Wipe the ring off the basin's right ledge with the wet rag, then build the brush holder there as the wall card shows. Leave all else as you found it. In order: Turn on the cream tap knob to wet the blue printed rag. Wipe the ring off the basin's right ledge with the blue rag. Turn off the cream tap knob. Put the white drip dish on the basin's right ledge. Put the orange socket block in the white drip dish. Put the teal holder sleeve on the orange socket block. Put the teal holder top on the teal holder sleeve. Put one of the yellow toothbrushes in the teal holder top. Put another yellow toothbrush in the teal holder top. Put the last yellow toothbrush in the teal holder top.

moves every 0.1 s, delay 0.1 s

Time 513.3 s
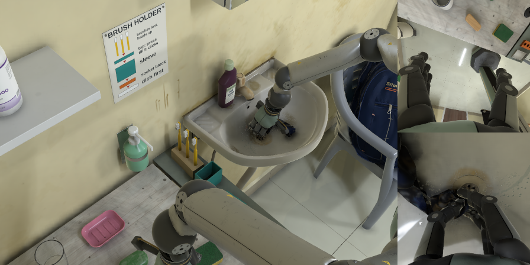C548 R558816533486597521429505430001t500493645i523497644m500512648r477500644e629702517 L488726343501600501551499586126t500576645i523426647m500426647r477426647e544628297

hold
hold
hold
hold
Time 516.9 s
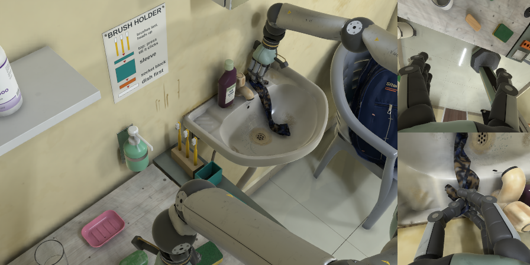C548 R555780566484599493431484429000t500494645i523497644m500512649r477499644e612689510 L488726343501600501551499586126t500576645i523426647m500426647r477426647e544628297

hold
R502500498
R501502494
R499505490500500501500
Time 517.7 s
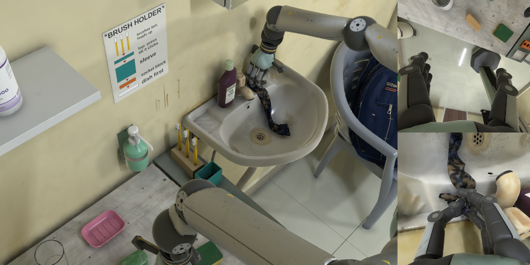C548 R552782562483598493431484429000t500495645i523497644m500513649r477499644e613688512 L488726343501600501551499586126t500576645i523426647m500426647r477426647e544628297

R515505510
R515504510
R507504503
R497505493
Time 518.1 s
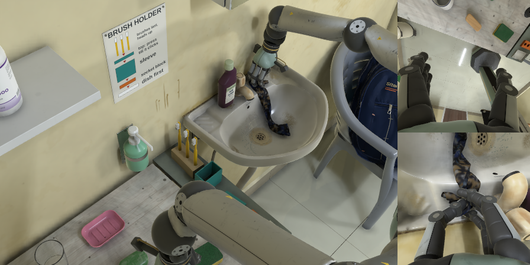C548 R555783565483598493432483429000t500498643i523497644m500515650r477499644e614690512 L488726343501600501551499586126t500576645i523426647m500426647r477426647e544628297

R491505487
R490505486
R498505494
R508505504
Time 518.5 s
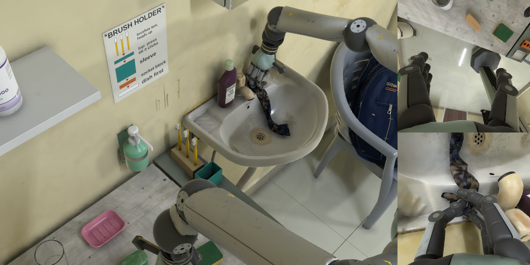C548 R553783562483598494431483429000t500498643i523497644m500515649r477499644e613689511 L488726343501600501551499586126t500576645i523426647m500426647r477426647e544628298

R515505510
R516505512
R508505504
R498505493
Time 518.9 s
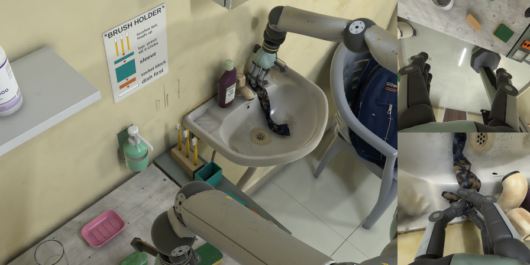C548 R555783565483598493432483429000t500499643i523497644m500516650r477499644e614690512 L488726342501600501551499586126t500576645i523426647m500426647r477426647e544628297

R492505487
R490505486501500500500
R498505496505500503500
R506504507509500507500
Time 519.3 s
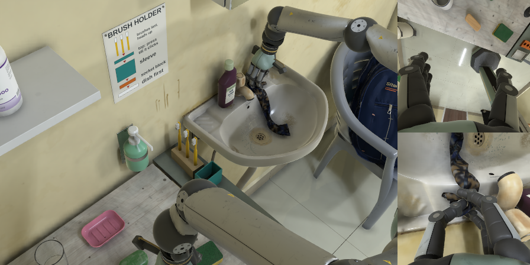C548 R553783562482598494431484429000t500498643i523497644m500515649r477499644e614689512 L488726343501600501551499586126t500576645i523426647m500426647r477426647e544628298

R511504515512500509500
R511504516512501509500
R503505508512501510500
R493505498512501510500
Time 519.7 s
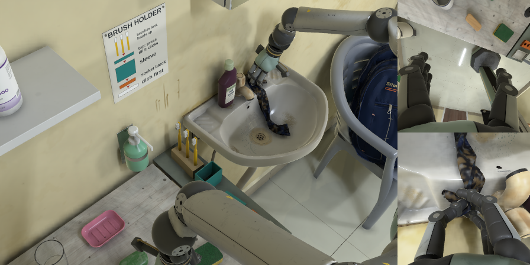C548 R554782566471595509433487427000t500498643i523496643m500515650r477499644e634687521 L488726343501600501551499586126t500576645i523426647m500426647r477426647e544628297

R487505493512501510500
R485504493512501510500
R496504499
R507504507502500503500i500510507
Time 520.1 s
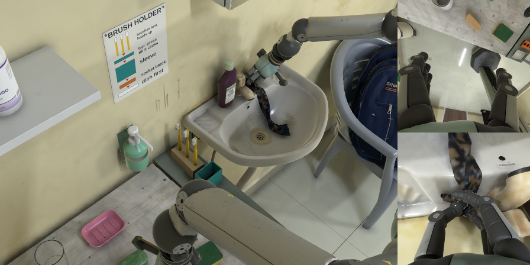C548 R549782565459587526433491426000t500498643i523487637m500515650r477499644e644689524 L488726343501600501551499586126t500576645i523426647m500426647r477426647e544628298

R513505513
R514506513
R507507505
R498508496
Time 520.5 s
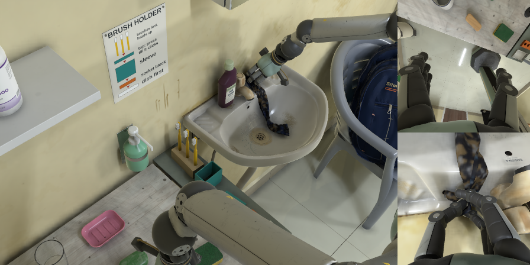C548 R551781568457586527434490426000t500498643i523495641m500515650r477499644e648689524 L488726342501600501551499586126t500576645i523426647m500426647r477426647e544628298

R492508490
R492507488
R499506495
R508505504
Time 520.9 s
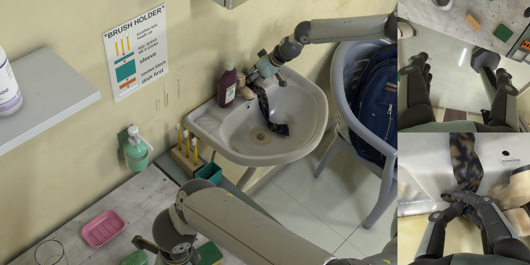C548 R549782566457586528433490426000t500498643i523487637m500515650r477499644e646690524 L488726343501600501551499586126t500576645i523426647m500426647r477426647e544628298

R514505511
R515506512500500500500
R507508505
R498509496
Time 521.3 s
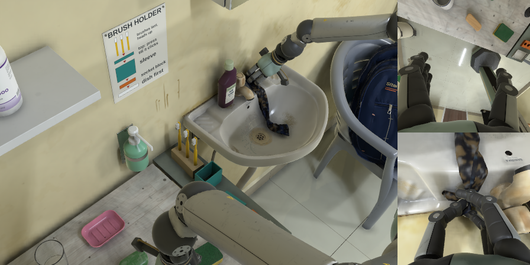C548 R551781568456586527434490426000t500498643i523496642m500515650r477499644e648690524 L488726342501600501551499586126t500576645i523426647m500426647r477426647e544628297

R493508490
R492507489
R499506496
R508505504
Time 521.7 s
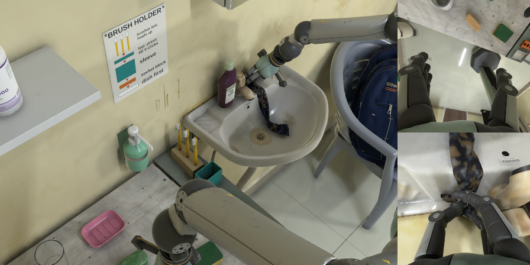C548 R549782566457586528434491426000t500498643i523487637m500515650r477499644e646690524 L488726343501600501551499586126t500576645i523426647m500426647r477426647e544628298

R514505510
R515506513
R512508511
hold
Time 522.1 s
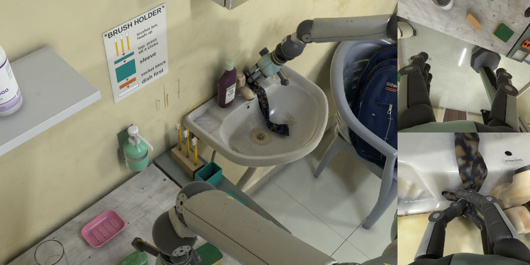C548 R551781568456586527434490426000t500498643i523495642m500515650r477499644e648690524 L488726342501600501551499586126t500576645i523426647m500426647r477426647e544628297

hold
hold
hold
hold
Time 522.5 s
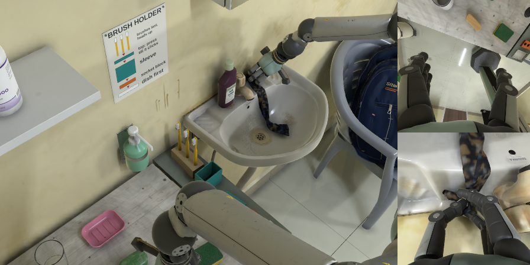C548 R552781569456586527434490426000t500498643i523497642m500515650r477499644e649690524 L488726343501600501551499586126t500576645i523426647m500426647r477426647e544628298

hold
hold
hold
hold
